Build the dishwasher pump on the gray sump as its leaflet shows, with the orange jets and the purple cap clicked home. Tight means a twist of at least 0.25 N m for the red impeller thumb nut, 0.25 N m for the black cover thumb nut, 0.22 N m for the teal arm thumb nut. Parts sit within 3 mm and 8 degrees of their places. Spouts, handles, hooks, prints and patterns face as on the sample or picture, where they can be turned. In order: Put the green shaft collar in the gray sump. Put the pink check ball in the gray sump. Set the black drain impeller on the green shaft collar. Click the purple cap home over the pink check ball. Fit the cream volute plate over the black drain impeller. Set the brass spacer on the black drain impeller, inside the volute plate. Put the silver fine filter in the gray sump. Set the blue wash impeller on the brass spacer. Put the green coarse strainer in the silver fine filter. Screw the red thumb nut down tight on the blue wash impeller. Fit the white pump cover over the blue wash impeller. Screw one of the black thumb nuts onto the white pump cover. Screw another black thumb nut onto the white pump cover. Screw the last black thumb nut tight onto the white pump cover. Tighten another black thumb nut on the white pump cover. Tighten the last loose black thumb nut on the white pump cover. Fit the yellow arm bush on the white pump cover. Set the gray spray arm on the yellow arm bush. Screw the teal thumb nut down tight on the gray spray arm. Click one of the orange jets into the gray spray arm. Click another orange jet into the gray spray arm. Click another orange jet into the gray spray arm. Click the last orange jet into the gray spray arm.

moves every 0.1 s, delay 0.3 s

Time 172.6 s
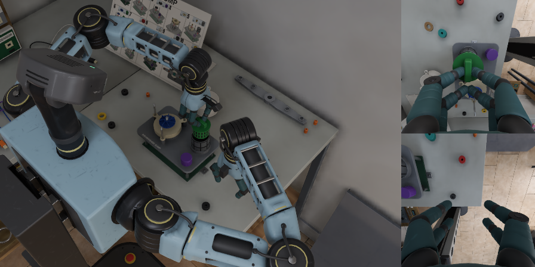C553 R516753400500600500573500431055t519464631i519536631m481535631r481464631e537710328 L491752454499600500431500428006t519511630i519488631m481494628r481505628e422692486

L498507501
L498507500
L499507500
L499507500
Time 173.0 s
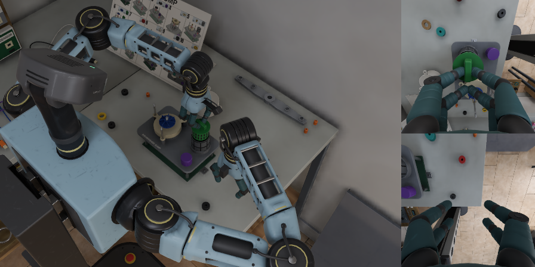C553 R516753400500600500573500431055t519464631i519536631m481535631r481464631e537710328 L491755455498600502431500428006t519511630i519488631m481494628r481505628e423693486

L499506500
L498506500
L498507500
L498507500
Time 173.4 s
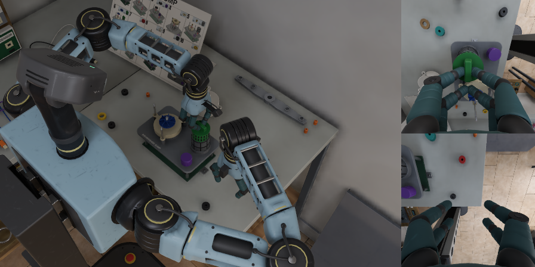C553 R516753400500600500573500431055t519464631i519536631m481535631r481464631e537710328 L491757455498600502431500428006t519511630i519488631m481494628r481505628e423694486

L498507500
L499507500
L499507499i500521489
L499507499
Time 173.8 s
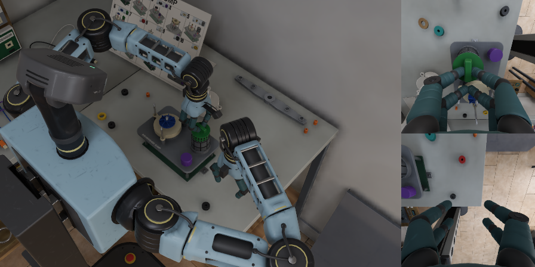C553 R516753400500600500573500431055t519464631i519536631m481535631r481464631e537710328 L491759455498600502431500428006t519511630i519488631m481494628r481505628e423695486

L498507500
L498507500
L498507500
L498505500t500494498i500511495m500507497r500493497
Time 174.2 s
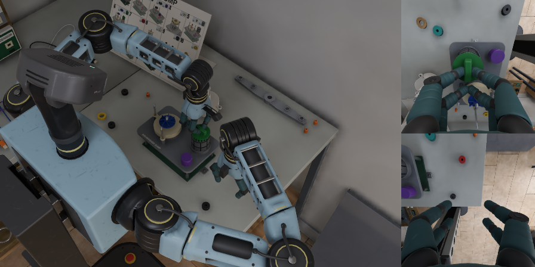C553 R516753400500600500573500431055t519464631i519536631m481535631r481464631e537710328 L491762455498600502431500428006t519511630i519488631m481494628r481505628e424696486

Lt500499500i500500501m500501500r500501500
Lt500502500i500498500m500498500r500502500
Lt500503500i500497500m500497500r500503500
L499500500
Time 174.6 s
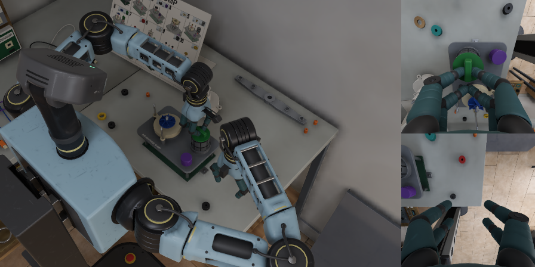C553 R516753400500600500573500431055t519464631i519536631m481535631r481464631e537710328 L491764455498600502431500428007t519511630i519488631m481494628r481506628e424697486

hold
Lt500501500m500497501r500503501
Lt500502500i500499500m500495502r500505502
Lm500494502r500506502
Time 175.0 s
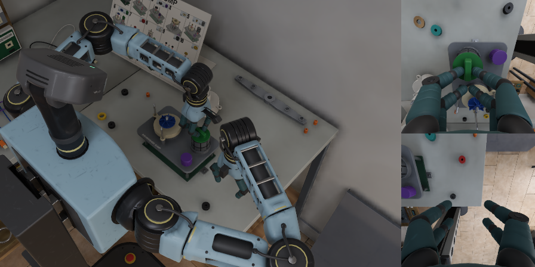C553 R516753400500600500573500431055t519464631i519536631m481535631r481464631e537710328 L491764455498600502431500428013t519514631i519485631m481491628r481509628e424697486

Lr500505502
Lm500497501
Lm500498501r500502501
hold
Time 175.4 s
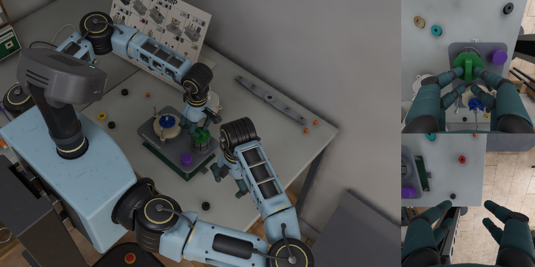C553 R516753400500600500573500431055t519464631i519536631m481535631r481464631e537710328 L491764455498600502431500428016t519516631i519484631m481486630r481514630e424697486

hold
Lm500499500r500501500
hold
L497500500
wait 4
R502502505500499500500 L498490501
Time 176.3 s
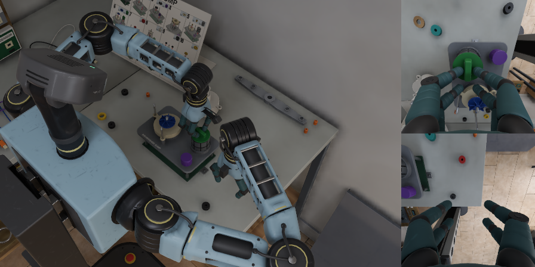C553 R516753400500600500573500431055t519464631i519536631m481535631r481464631e537710328 L491764455498600502430500428016t519516631i519484631m481484631r481516631e424697486

R505506510500498500500t500506500i500494500m500494500r500506500 L496480503500498500500
R509519517500496500500t500502500i500497500m500497500r500503500 L486472511500491500500
R512534522500495500500t500505499i500491499m500491499r500509499 L474471521500481500500e471483513
R514547527500494500500t500505500i500495500m500495500r500505500 L460478532500471499500
R515554530500493499500i500496500m500496500r500505500 L451486540500464499500
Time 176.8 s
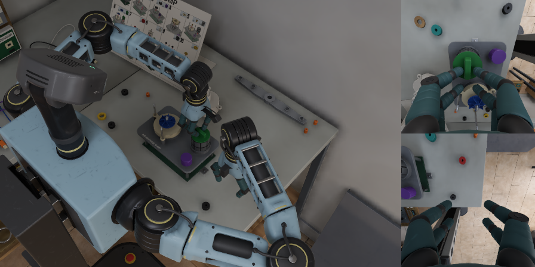C553 R517754402500600500574500432050t519467631i519533631m481533631r481466631e537711330 L491761455498600502431500427016t519516631i519484631m481484631r481516631e422696487

R516557531501493499500t500504501i500497501m500497501r500504501 L445493544499460500500
R517558530501493499500t500502500i500496500m500496500r500504500 L444497546499458500500
R517555528501494499500t500507499i500489498m500489498r500511498 L443499546499458500500
R515550525501494499500t500503499i500497499m500497499r500504499e499516525 L443499546500458500500e435503507
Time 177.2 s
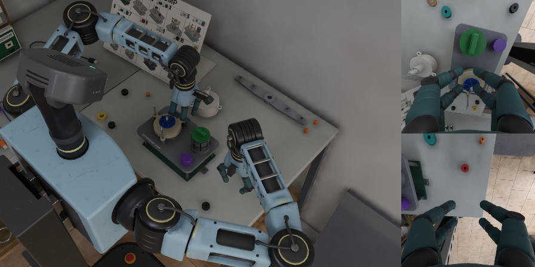C553 R522769410499600499578500437040t519472631i519528631m481528631r481472631e538717337 L479754465499600501456501410016t519516631i519484631m481484631r481516631e406692494

R512539520501495499500t499500500i500502500m500502500r500498500 L443499545500457500500e437503502
R508528514t500498501 L443499545500457500500
R505516508501498499500i500503501m500503501 L443499545500457500500
L444499545500458500500
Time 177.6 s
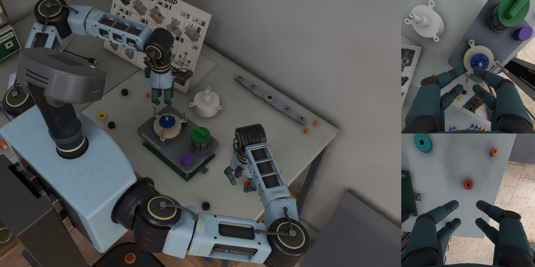C553 R528786419499600499582500443028t519477630i519521630m481521630r481479630e538723345 L462754480500600500500500400016t519516631i519484631m481484631r481516631e385693497

L447500542500460501500
L452500538501464501500
L461500530501471501500
L471500523501479501500
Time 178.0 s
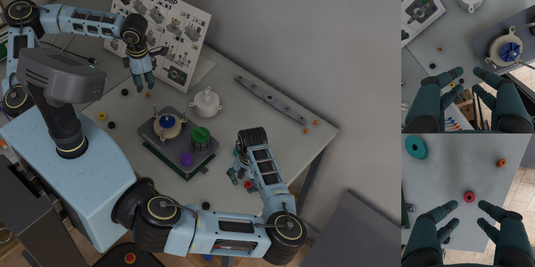C553 R530791422500600500583500445034t519475631i519525631m481525631r481475631e538724347 L445753495501600499545499411016t519516631i519484631m481484631r481516631e366697495

L483500513501487501500
hold
hold
L499499500
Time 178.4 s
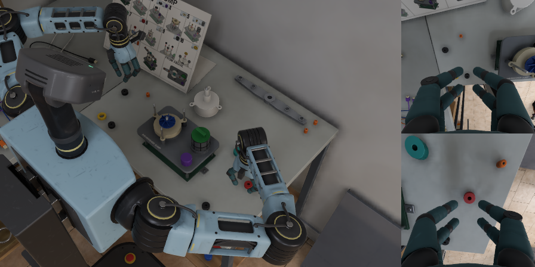C553 R530791422500600500583500445034t519475631i519525631m481525631r481475631e538724347 L433753504501600500570499429016t519516631i519484631m481484631r481516631e357700492

R499500499 L499499499500500500500
hold
R500504498
R501510497
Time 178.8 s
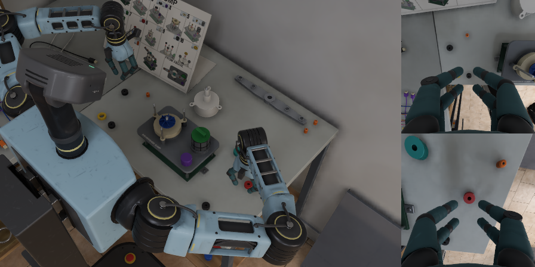C553 R530791422500600500583500445034t519475631i519525631m481525631r481475631e538724347 L432753505500600500573500431016t519516631i519484631m481484631r481516631e356700492

R502516496
R501519497
R501518498
R500517498
